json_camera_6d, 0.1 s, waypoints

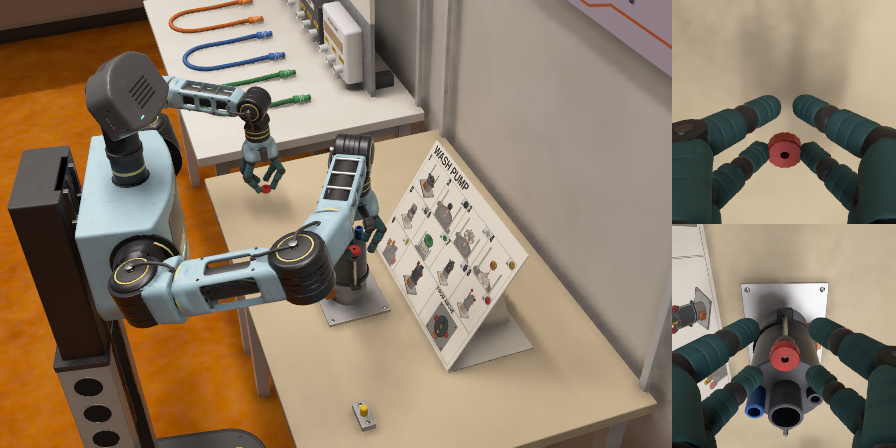R 43 40 1665, 4 78 62, -95 22 -21, 30, tips 19 -23 131, 19 23 131, -19 23 131, -19 -23 131. L -181 -103 2059, 4 78 62, 93 -25 25, 6, tips 19 13 129, 19 -10 128, -19 -17 131, -19 19 131. Base. Camera 1277, -4 -78 -62
{"right": {"position": [0.043, 0.040, 1.665], "rotation": [0.305, 0.582, -0.754, -0.952, 0.222, -0.213], "gripper": 0.030, "thumb": [0.019, -0.023, 0.131], "index": [0.019, 0.023, 0.131], "middle": [-0.019, 0.023, 0.131], "ring": [-0.019, -0.023, 0.131]}, "left": {"position": [-0.181, -0.103, 2.059], "rotation": [-0.355, -0.573, 0.739, 0.934, -0.251, 0.255], "gripper": 0.006, "thumb": [0.019, 0.013, 0.129], "index": [0.019, -0.010, 0.128], "middle": [-0.019, -0.017, 0.131], "ring": [-0.019, 0.019, 0.131]}, "base": [0.000, 0.000, 0.000]}

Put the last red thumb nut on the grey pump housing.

{"right": {"position": [0.043, 0.042, 1.667], "rotation": [0.304, 0.587, -0.751, -0.952, 0.220, -0.214], "gripper": 0.029, "thumb": [0.019, -0.022, 0.131], "index": [0.019, 0.023, 0.131], "middle": [-0.019, 0.023, 0.131], "ring": [-0.019, -0.023, 0.131]}, "left": {"position": [-0.087, -0.105, 1.957], "rotation": [-0.482, -0.530, 0.698, 0.875, -0.332, 0.352], "gripper": 0.006, "thumb": [0.019, 0.013, 0.129], "index": [0.019, -0.009, 0.128], "middle": [-0.019, -0.008, 0.128], "ring": [-0.019, 0.010, 0.128]}, "base": [0.000, 0.000, 0.000]}
